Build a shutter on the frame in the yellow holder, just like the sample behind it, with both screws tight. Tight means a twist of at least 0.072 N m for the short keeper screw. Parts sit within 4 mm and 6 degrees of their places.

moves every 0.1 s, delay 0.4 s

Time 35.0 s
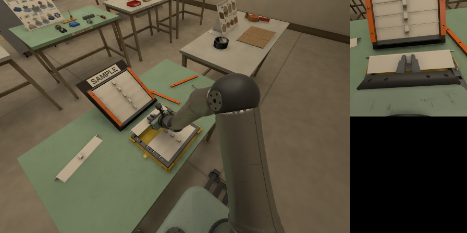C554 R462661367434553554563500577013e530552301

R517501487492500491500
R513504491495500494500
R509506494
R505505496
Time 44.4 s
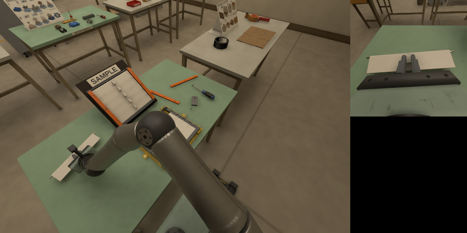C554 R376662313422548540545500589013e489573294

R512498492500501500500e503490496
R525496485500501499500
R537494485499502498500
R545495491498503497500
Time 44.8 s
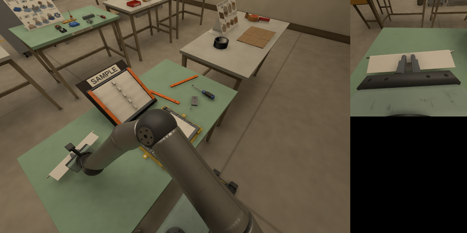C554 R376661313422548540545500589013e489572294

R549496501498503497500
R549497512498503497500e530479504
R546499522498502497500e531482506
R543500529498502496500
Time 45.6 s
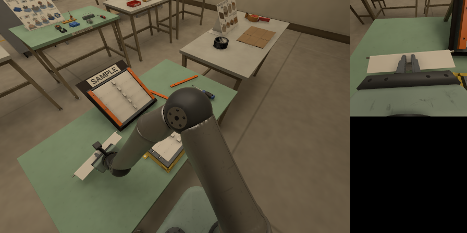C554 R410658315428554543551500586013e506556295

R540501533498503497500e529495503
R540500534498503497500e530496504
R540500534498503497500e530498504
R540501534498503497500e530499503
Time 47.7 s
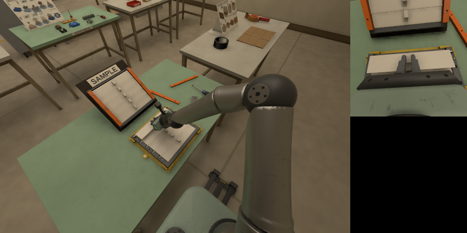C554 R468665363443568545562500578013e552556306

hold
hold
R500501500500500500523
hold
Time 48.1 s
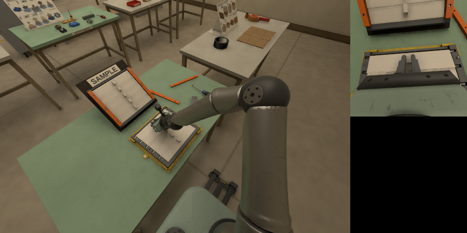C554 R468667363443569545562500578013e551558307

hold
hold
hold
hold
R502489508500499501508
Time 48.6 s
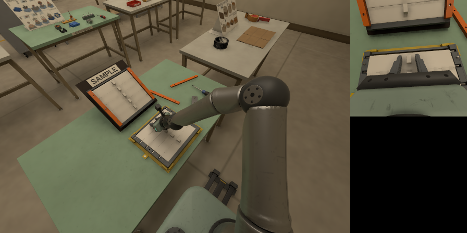C554 R468668363443569545562500578036e551558307

R504480518
R509484532501498501500
R510492543502496502500
R512496550502496503500
R512496550502497503500
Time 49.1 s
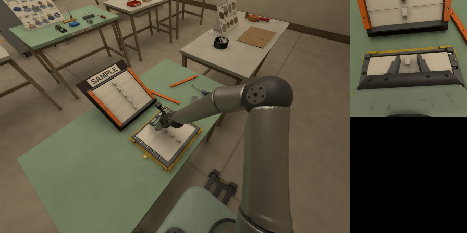C554 R468663367442568545562500579044e554557306

R512497550502497503500
R513497551502496503500
R513496550502496503500e511545514
R512497549502497503500
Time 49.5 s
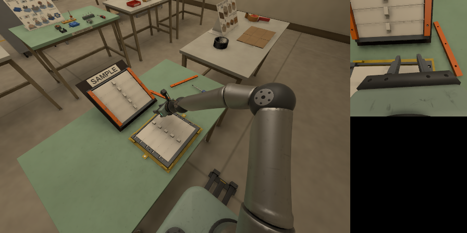C554 R473660388438565543557500582044e564569312

R511501545502497503500
R508505538502497502500
R506511524
R503513510501500501500
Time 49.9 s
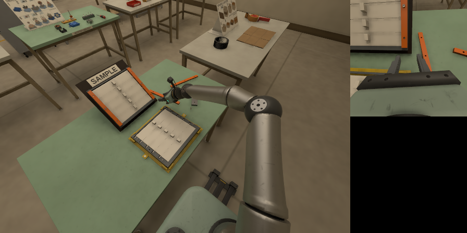C554 R478659408433562541553500585044e568583317

R501508503
R501503501
R500500500
hold
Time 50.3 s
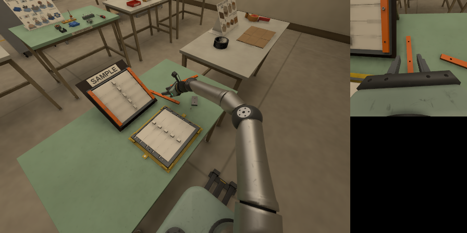C554 R482663421430559540550500587044e564602322

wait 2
R497507501
R495515501
R494519502
R494517503
R495515502
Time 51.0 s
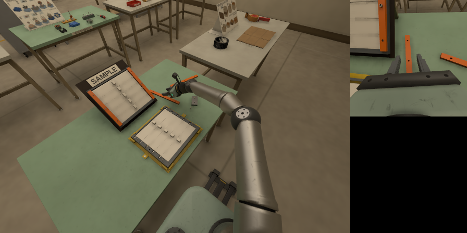C554 R482664422430559540550500587044e564602322

R497511501
R498505501
hold
R500500500
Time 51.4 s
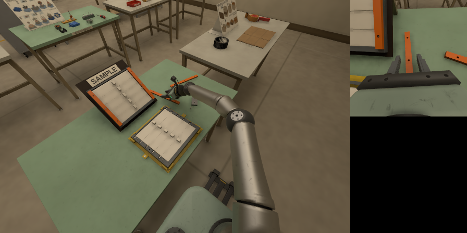C554 R479672423430559540550500587044e560609323

hold
R500500500500500500460
R500500500500500500460
R500500500500500500464
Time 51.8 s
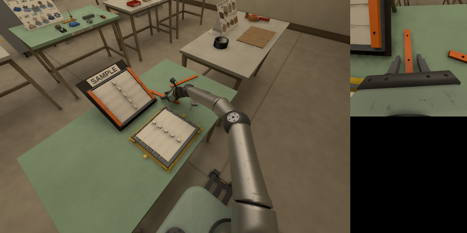C554 R478674423430559540550500587044e559610323

hold
R500498500
R500490500
R500481500
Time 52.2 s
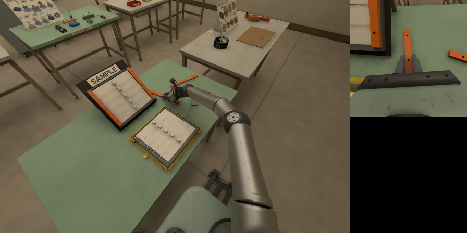C554 R478674423430559540550500587019e559610323

R500475500
R500475500e503485499
R500484500e503491498
Re501499500
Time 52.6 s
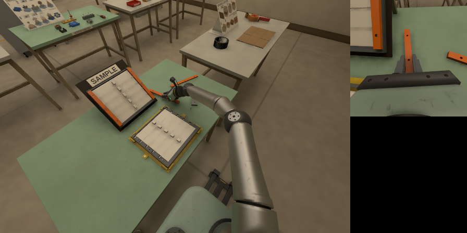C554 R478671423430559540550500587019e559609323

hold
hold
R509499489500501500500
R518498476500502500500
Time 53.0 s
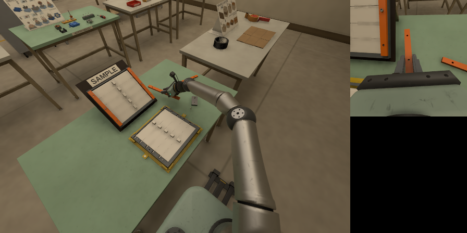C554 R478663423430559540550500587019e560603322

R527496467500503500500
R529498463499504500500
R531498460499504500500
R532498459500504500500
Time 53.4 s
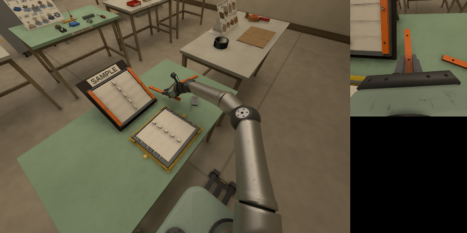C554 R482662418431559542552500586019e567598320

R532497459500504500500
R532497460500504500500
R529498464499503500500
R524500469499503500500
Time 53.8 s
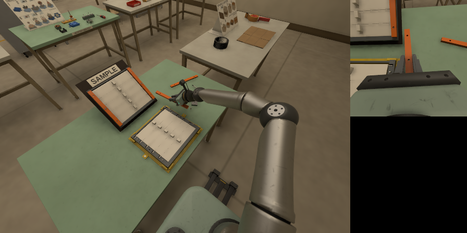C554 R496661401434559547557500582019e585585311

R516505478
R510508487
R504506495
R501502499
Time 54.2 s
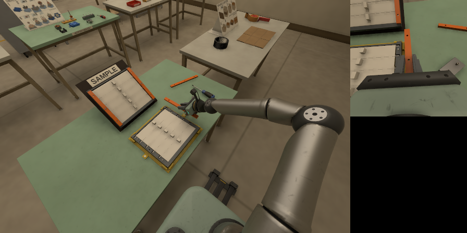C554 R508660386437559550562500579019e596577302

hold
hold
hold
hold
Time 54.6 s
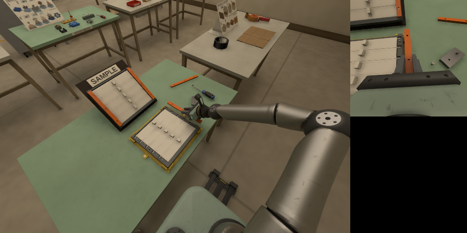C554 R512663381437559550562500578019e601577298

hold
R496500495
R493501491
R491502489
R492502490
R493504491
R495506494
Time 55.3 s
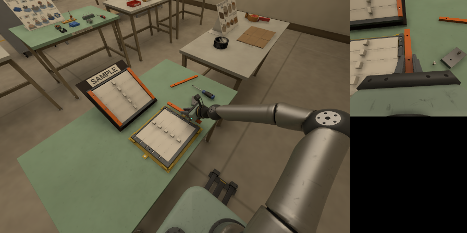C554 R511663379437559550562500578019e601577298

R498506497
R500504500
R500504500
R499504500
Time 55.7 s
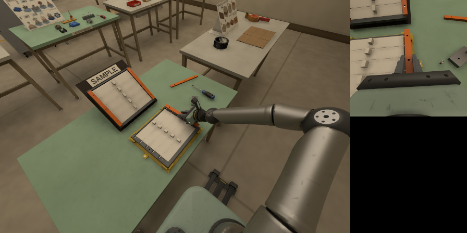C554 R507665375437559550562500578019e599576299

hold
hold
hold
R500500500501500500525
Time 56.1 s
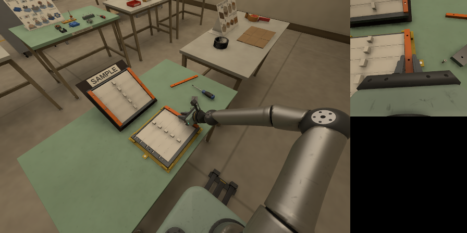C554 R507667375437559550562500578019e599578299

hold
hold
hold
hold
hold
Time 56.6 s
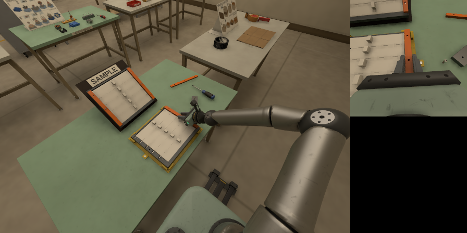C554 R507667375437559551562499578044e600578299

R500488500
R500477500
R500474500
R501478500
R500487500
hold
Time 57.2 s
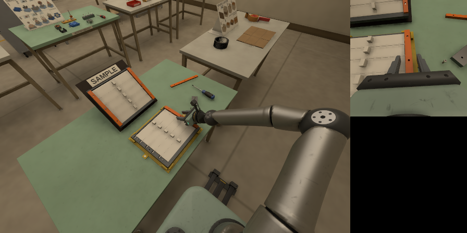C554 R507663375437559551562499578044e599574298

hold
hold
hold
B506500500
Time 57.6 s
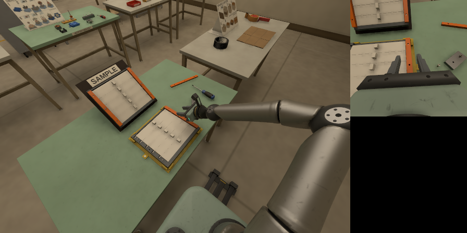C554 R507656375437559551562499578044e598569296

B517500500
B531501500
B542501500
B550501499
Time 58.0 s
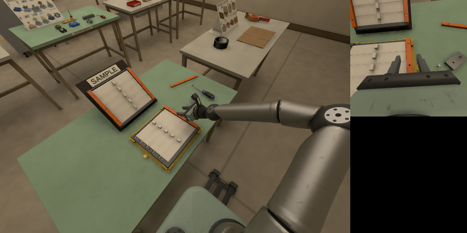C554 R507656375437559551562499578044e598569295

B557502499
B561501500
R501500500 B562501500
B559502499
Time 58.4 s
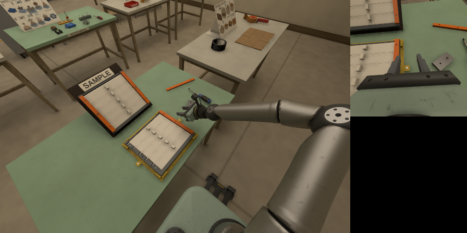C554 R507656375437559551562499578044e598569296

B555501499
B548501500
B540501500
B529501500
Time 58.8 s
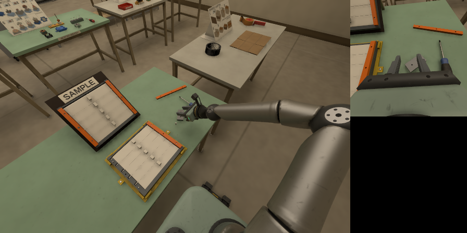C554 R507656375437559551562499578044e599569295

B517501500
hold
hold
hold
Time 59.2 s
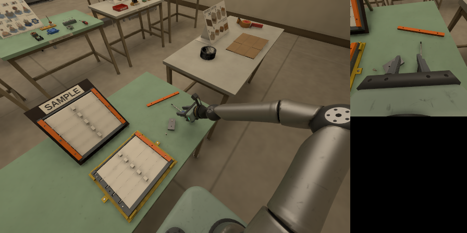C554 R507656375437559551562499578044e598569295

hold
hold
hold
R494501507500504500509
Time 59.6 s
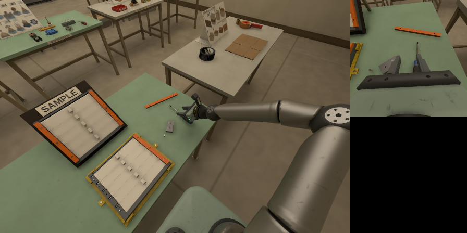C554 R507656375437559551562499578044e599569295

R487502514500508500500
R485502516500511500500
R489502515500515500500
R490502514500517500500
R490502514501518500500
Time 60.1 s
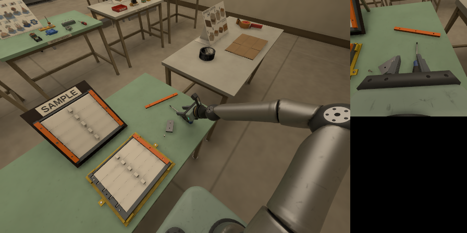C554 R505656377439559553566500575053e593568298

R491501514501518500500
R490502514500517499500
R490502514500518499500
R490502513501518500500e456495506
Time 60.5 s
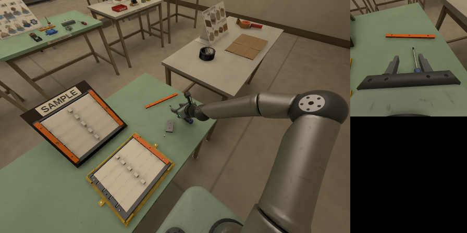C554 R500657383450559564579500562053e582563302

R490502513501517500500
R490501513500518500500
R490502513500518500500
R490502512500517499500
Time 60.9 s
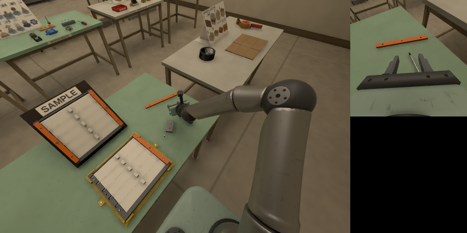C554 R495658390472558576594499535053e558559306

R491502512500517499500
R490502512500518500500
R490503512500518500500
R490502511501517500500
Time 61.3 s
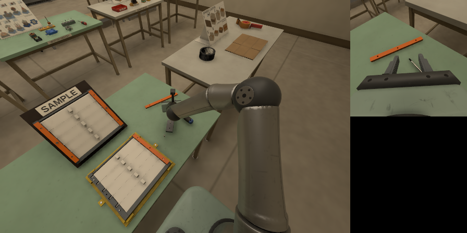C554 R491659396493558582600500508053e542561309

R490501511501517500500
R490502511500517500500
R490502511500517500500
R490502511501517500500
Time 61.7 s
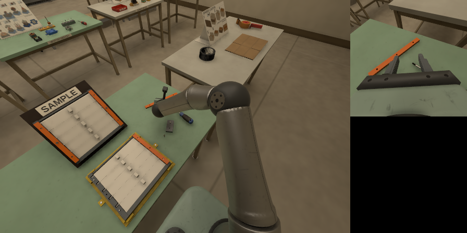C554 R487660402516558580598499481053e530568312

R489502510501517500500
R490502510501517500500
R491502509501515500500
R491503508500513500500
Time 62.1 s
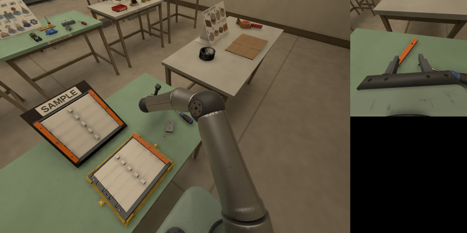C554 R482660407536557573590500456053e518581314

R492505507500509500500
R493507507
R497504505
hold
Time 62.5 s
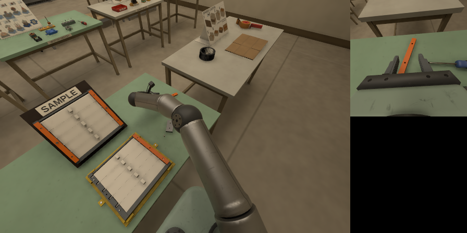C554 R478662411553557563576500435053e504599313

hold
hold
hold
R502511502
